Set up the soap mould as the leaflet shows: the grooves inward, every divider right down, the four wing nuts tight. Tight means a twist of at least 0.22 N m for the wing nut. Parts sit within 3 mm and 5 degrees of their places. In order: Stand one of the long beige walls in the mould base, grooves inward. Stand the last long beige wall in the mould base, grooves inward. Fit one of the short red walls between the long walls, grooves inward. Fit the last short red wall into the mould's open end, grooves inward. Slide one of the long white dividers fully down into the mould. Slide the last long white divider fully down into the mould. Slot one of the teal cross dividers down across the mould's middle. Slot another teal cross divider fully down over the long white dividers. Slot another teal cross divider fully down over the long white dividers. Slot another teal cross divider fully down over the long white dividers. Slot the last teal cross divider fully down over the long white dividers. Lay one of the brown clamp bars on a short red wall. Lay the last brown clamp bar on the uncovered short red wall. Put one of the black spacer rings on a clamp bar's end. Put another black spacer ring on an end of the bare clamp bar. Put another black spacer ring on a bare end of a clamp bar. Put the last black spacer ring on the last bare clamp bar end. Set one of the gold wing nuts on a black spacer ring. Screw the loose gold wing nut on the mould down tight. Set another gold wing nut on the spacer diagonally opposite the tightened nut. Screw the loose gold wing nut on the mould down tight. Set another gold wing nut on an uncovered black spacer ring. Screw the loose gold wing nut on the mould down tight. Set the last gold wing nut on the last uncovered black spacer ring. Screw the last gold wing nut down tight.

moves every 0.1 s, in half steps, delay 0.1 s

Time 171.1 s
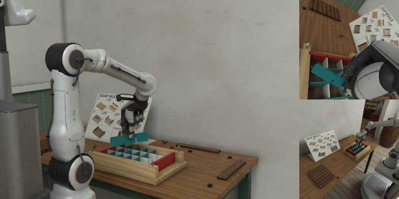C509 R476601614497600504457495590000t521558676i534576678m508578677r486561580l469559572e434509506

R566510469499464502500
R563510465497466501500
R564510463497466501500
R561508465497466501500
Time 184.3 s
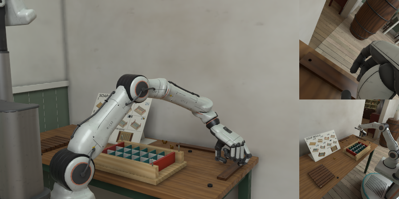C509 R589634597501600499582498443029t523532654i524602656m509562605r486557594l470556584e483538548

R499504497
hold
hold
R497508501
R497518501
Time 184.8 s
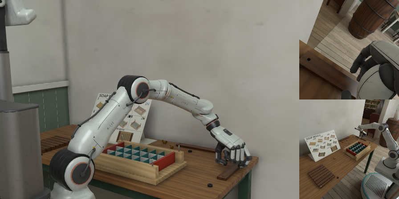C509 R589635597502600499581498441029t523532654i524602656m509562605r486557594l470556584e484539548

R497520501
R498514499
R498508499
R498506499
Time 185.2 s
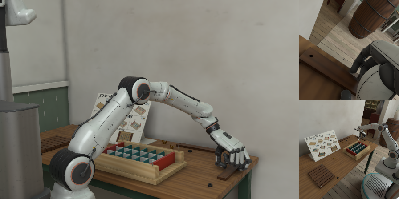C509 R589639597502600498581498442029t523532654i524602656m509562605r486557594l470556584e485540549

hold
hold
Rt501505501i500497501
Rt501508500i500495500
hold
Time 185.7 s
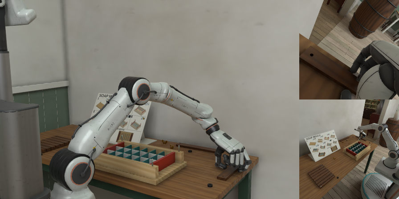C509 R589640597502600499581498442028t523532654i524601656m509562605r486557594l470556584e485540549

Rt500504500i500495500
Rt499497500i500499500
Rt500500499i501497499m500500499r500500499l501500499
Rt500505498i501494498m500500495r500500496l501500496
Rt501509497i502491497
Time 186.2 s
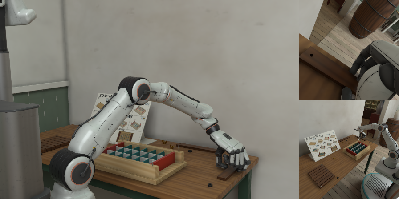C509 R589640597502600498581498442021t524537654i524597656m509562605r486557594l470556584e485540549

Rm500500495r500500496l501501496
R501492498t501510498i501491498m500500496r500500496l501501496
R501484498m500500496r500501496
R498472499i501491497m500500496r500501496l500501497
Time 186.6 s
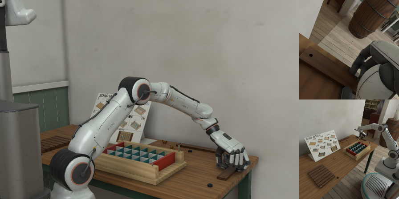C509 R589640597502600498581498442018t524539654i525595655m509562599r486557588l470557579e485540549

R498462499t501510497m500500496r500501496l500501497
R498460499m500500496r500501496l500501497
R498468499i502490497m500500496r500501496l500501497
R498480499m500501496
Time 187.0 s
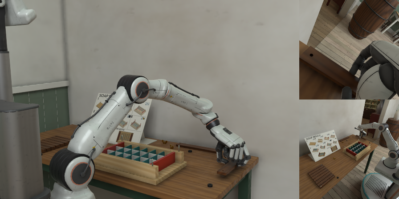C509 R589633597502600499581498442018t524539654i524595656m509562594r486558583l470558575e483538548

Rr499502498l500501498
Rm500502498
hold
R496496500r500502499
R478490498
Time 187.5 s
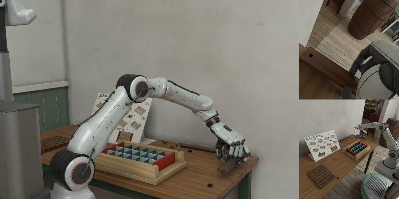C509 R589631597502600499581498442019t524539655i525595656m509564589r486560580l469559572e483538548

R457484496
R435476494
R417472492
R408466491
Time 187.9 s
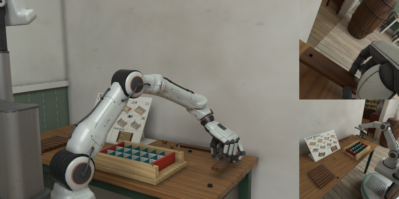C509 R578627596502600499581498442019t524539655i525595656m509564589r486561579l469559572e474529544

R404466493
R403466492
R401466491
R401466491
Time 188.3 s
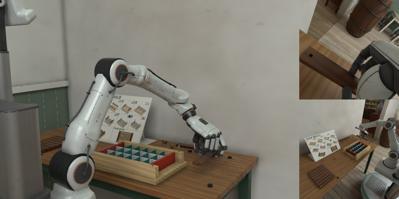C509 R560621594503600499581497442019t524539655i525595656m509564589r486561579l469559572e464521538

R401466491
R401466491
R403466492
R406468491
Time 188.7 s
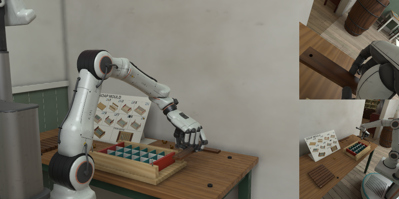C509 R536613592503600499581497442019t524539655i525595656m509564589r486561579l469559572e448513527

R410470492
R422478492498500503500
R439488494
R466508497
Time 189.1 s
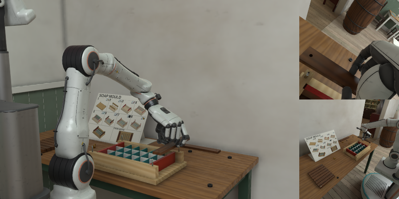C509 R520608591504600499581496442019t524539655i525595656m509564589r486561579l469559572e442511521

R487524499
R498520499
hold
hold
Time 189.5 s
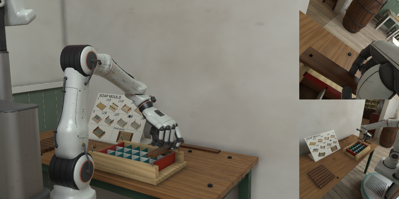C509 R515611590502600498581497442019t524539655i525595656m509564589r486561579l469559572e441511520

R498498499
hold
R499502497
R501506498
R501510498
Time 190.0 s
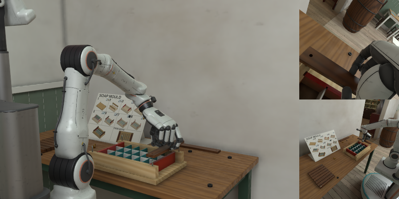C509 R515612590502600498581497442019t524539655i525595656m509564589r486561579l469559572e441511520

R501510498
R499508497
R499508497
R498508499
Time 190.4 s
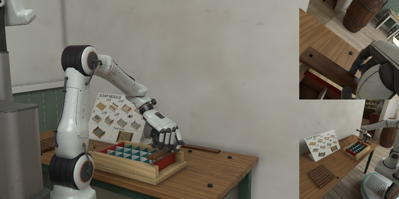C509 R515614590502600498581497442019t524539655i525595656m509564589r486561579l469559572e442511521

R500508500
R501510498
R499510497
R499510497
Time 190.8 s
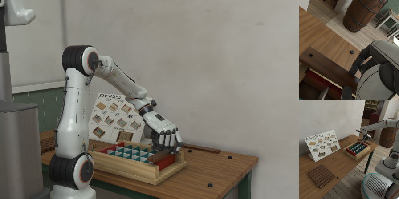C509 R515617590502600498581497442019t524539655i525595656m509564589r486561579l469559572e442511522

R498508499
hold
hold
R501498498
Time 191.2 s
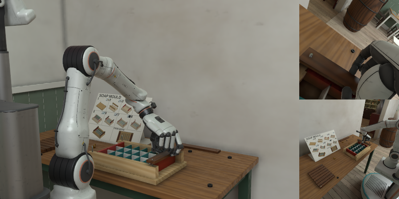C509 R515618590502600498581497442019t524539655i525595656m509564589r486561579l469559572e442511523

hold
hold
hold
R499508497
R499516497
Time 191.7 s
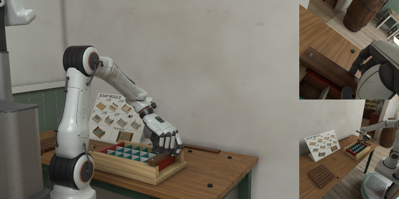C509 R515618590502600498581497442019t524539655i525595656m509564589r486561579l469559572e442511523

R499516497
R500510500
hold
hold
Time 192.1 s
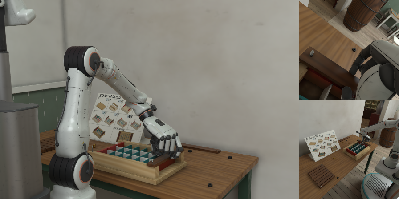C509 R515622590502600498581497442019t524539654i525595656m509564589r486561579l469559572e443512524

R499500497t501507498i501493497
Rt500502499i500497499
Rt500499500i500501500
Rt500499500i500501500
Rt500498500i500502500
Rt500498500i500502500
Rt499495501i499504500m500499502r500499502l500499502
Rt499495501m500499508r500500505
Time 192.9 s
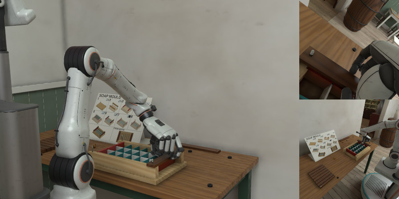C509 R515622590502600498581497442023t524536654i524597656m509564589r486561579l469559572e443512524

Rt499495501m500499508r500498505l501497507
Rt499496500m500500509r500497509l501498504
Rt500499500m500499508l501498507
Rt500501500m500499507r499501505l501499506
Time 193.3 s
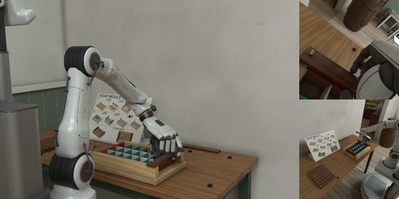C509 R515622590502600498581497442029t523531655i523601656m509563598r486559586l469556578e443512524

R500496500t500500502i499502502r500500503
R500476500t496495511i498507512m500500502r500500503
R502452501t498491518i499508520r500499502l500500501
R507432512502494501500t502485518i499515517l500500501
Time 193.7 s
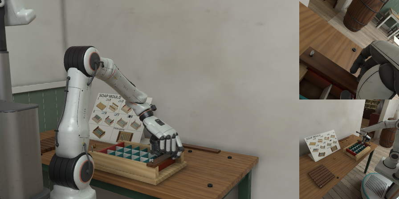C509 R515620590502600498581497442032t522530659i522604661m509562605r486558592l470555584e443511523

R516426527500484500500t503483510i500512508r500499501
R527450543500474500500t501484503i500518502
R532482557500468500500t500487500i500516500
R537502564500464500500t499490500i500511500
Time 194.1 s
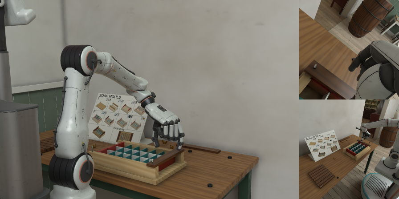C509 R518606596502600499587498451061t523510677i521622678m509562605r486557594l469555585e442511521

R539510565500464500500t499494500
R538512563503464499500
R538512563503464499500t499499500
R535512563503462499500
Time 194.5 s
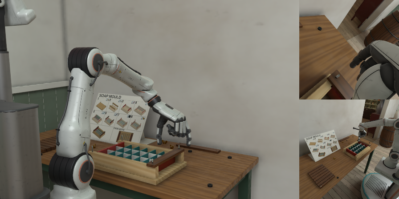C509 R526608610501600498597498476076t522500676i521633678m509562605r486557594l469555585e446513528

R537512564506462499500
R538512563506464499500
R538512563504464498500
R537512564503464499500
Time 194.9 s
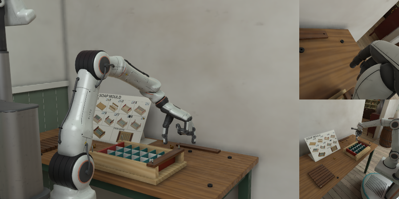C509 R535611627501600498600499507077t521500676i521633678m509562605r486557594l469555585e452517536

R537512564504464500500
R537514564506462499500
R535514563504462498500
R533516564504464498500
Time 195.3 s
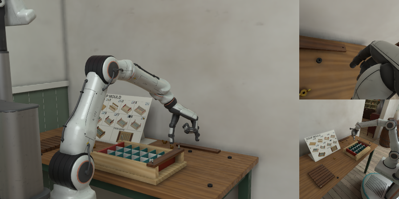C509 R542614639500600499595500532077t521500676i521633678m509562605r486557594l469555585e458521542

R529520566504464500500
R527522565504464500500
R527524565504464500500
R521526566504464500500
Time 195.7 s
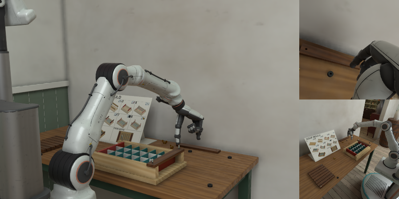C509 R549618656500600498580501560077t521500676i521633678m509562605r486557594l469555585e468531552

R520528565503466499500
R517526559504470498500
R516524549506474499500
R513526532504482500500
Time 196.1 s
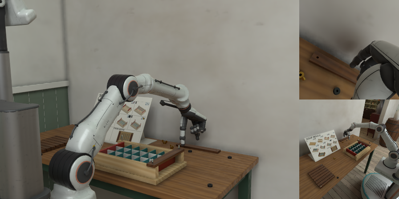C509 R552623668500600498565501576077t521500676i521633678m509562605r486557594l469555585e474540559

R506528516504490500500
R501518506
R500506500
hold
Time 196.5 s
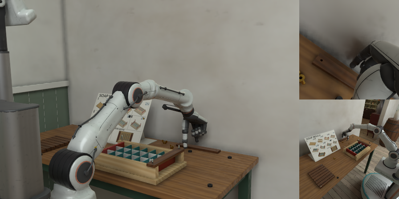C509 R554628674500600499557500582076t521500676i521633678m509562605r486557594l469555585e477546562

hold
R498512499
R499524497
R498526492
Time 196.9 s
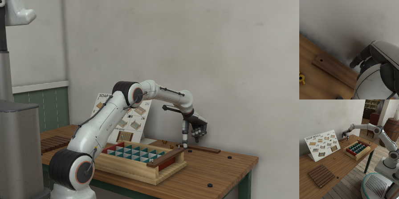C509 R554629674500600500557500582076t521500676i521633678m509562605r486557594l469555585e477546562

R500516486
R501506479
R503502473
R502498471
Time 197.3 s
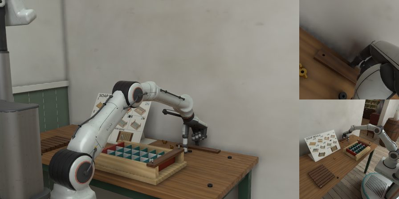C509 R554634671500600500557499582077t521500676i521633678m509562605r486557594l469555585e477545561

R502496471
R501498472
R502498475t500503500i500497500
R503498485t500509500i500499500
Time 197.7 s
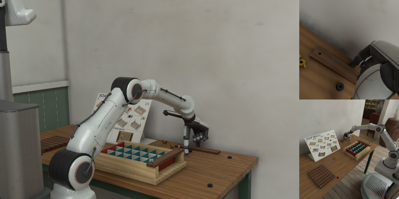C509 R555634665501600501557499582077t521500676i521633678m509562605r486557594l469555585e477541558

R507496497t500513500
R508496503t500512500i500501500
R508498503t500512500
R508498503t500510498
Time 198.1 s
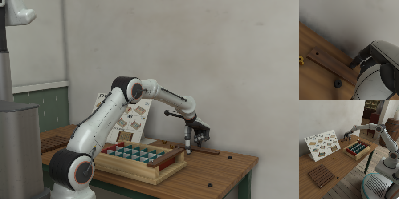C509 R556634664500600500557499582064t521512677i521632678m509562605r486557594l469555585e477541557

R508498503t500509492
R508498503t500509486
R508496503
R508496503t500502495
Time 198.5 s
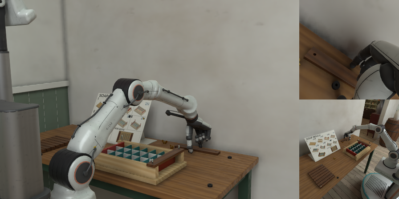C509 R558634665500600500557500582051t522525669i521633678m509562605r486557594l469555585e479543558

R508498503501500498500t502504491
R508498503t502507491i500496501m500500499r500500499l501500499
R506498502t501503493i500498500m500500501l501500500
R506498502i500493500
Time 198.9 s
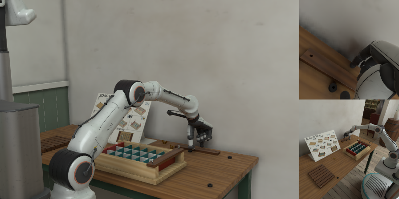C509 R560634666501600501557499582044t523532656i521632678m509562605r486557594l470555584e480544559

R508496503i500490499m500500501
R509496504i500489500
R508498503i500488500
R506500502i500487491
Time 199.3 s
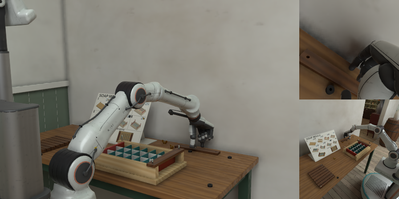C509 R562633667501600501557499582038t523532655i521621678m509562606r486557593l470555584e481546560

R508496503i500488486
R508496503503500499500i502490480
R508496503t500504499i500498503m500500498r500500499l500500499
Rt500500501i500501500m500500499r500500501l500500501
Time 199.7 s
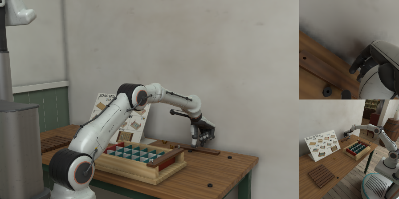C509 R564633668501600501557498582029t523532654i522604663m509562606r486557593l470555584e482548560

Rt499499504i500499498r500500501l500500501
Rt500502503i502492491m500500498r500501498l500501498
R499498497t501508500i502489494m500500495r500500496l501500496
R498500499t501499498i500501498m500500501r500500501l501500500
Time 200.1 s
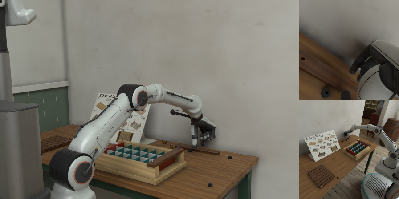C509 R564633668501600502557498582025t523534657i523599660m509562604r486557593l470556583e482548560

R491504503500498500500t500499499i499502501m500500501r500500501l500500501
R485508509500496500500t500494499i500506498m500500504r500500502l500500502
R487514506i500502497r500500501l500500501
R494520501t500498499
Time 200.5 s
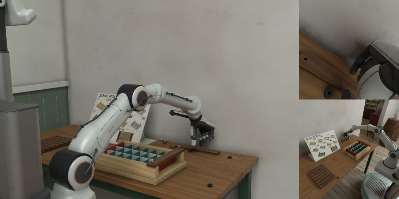C509 R562635669501600502556498583025t523534656i523600659m509562604r486557593l470556584e482549561

R498520499
R498518499
R498512499
R499508497
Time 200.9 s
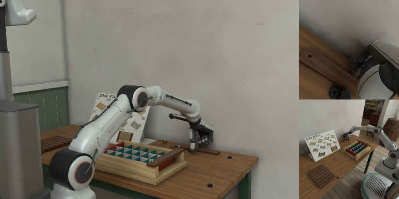C509 R562640670501600501556498583028t523532655i523601656m509562606r486557594l470556584e482550562

hold
hold
Rt500505500i500497500
Rt501508500i501495500
hold
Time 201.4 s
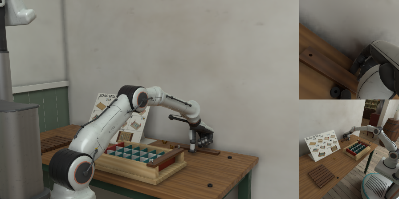C509 R562640670501600502556498583027t523533654i523601656m509562606r486557594l470556584e482550562

R498502499i501496500
Rt500498500i499500500
Rt500501499i500496499m500500498r500500498l500500499
Rt500505498i501493498m500499495r500500496l501500496
Rt501509497i502491497r500500496l501501496
R499500497m500500495r500500496l501501496
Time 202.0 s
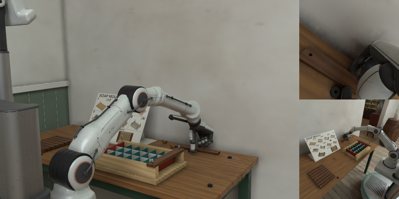C509 R562640670501600502556498583019t524538654i524595655m509561602r486557591l470556582e482550562

R499494497t501510498i501491498m500500495r500500496l501501496
R499486497r500500496
R498472499i501491497m500500496r500501496l500501497
R500462500t501510497m500500496r500501496l500501497
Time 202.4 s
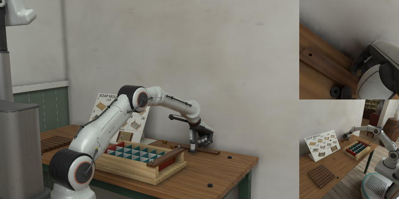C509 R562639670501600502556498583018t524539654i524595656m509561597r486557587l470557578e482550562

R498458499
R499464497m500501496r499501496l500501497
R499478497
hold
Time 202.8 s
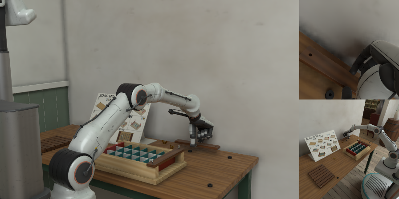C509 R562631670501600502556498583018t524539654i524595656m509562592r486558582l469558574e481547561

Rm500502498r500502499l500501499
hold
R498494499
R497474498r499502499
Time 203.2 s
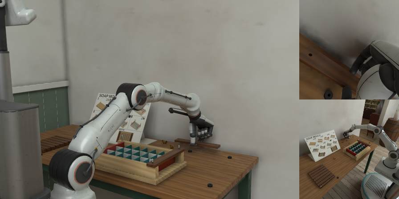C509 R562631670501600502556498583019t524539654i524595656m509564589r486560580l469560573e481548561

R491452496500496500500
R466440490500486500500
R439446484500476500500
R418462480500468500500
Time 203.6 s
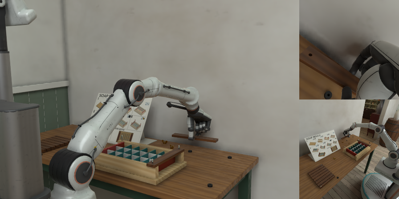C509 R557622668501600502550498587019t524539654i524595656m509564589r485561580l469560572e479543558

R406478475499464502500
R400488474498462503500
R400490474498462503500
R399490475498462503500
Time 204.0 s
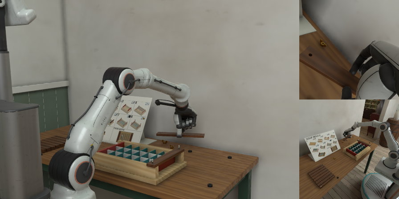C509 R536617663501600502525498597019t524539654i524595656m509564589r485561580l469560572e471531551

R401488476498462503500
R399488475497460505500
R402490475497462505500
R402490475498462503500
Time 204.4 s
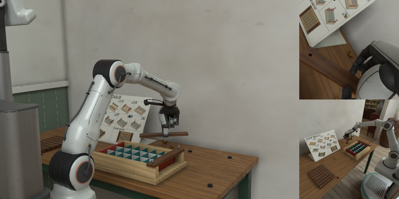C509 R515615658501600501496499600019t524539654i524595656m509564589r485561580l469560572e463524544

R402488475498462503500
R399488475496460502500
R399490475496460502500
R399490475498462503500
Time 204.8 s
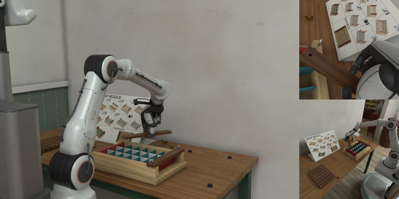C509 R493613653501600501467500594019t524539654i524595656m509564589r485561580l469560572e456519540

R400488474497462505500
R400488474495462504500
R399490475496460502500
R401490476498460503500
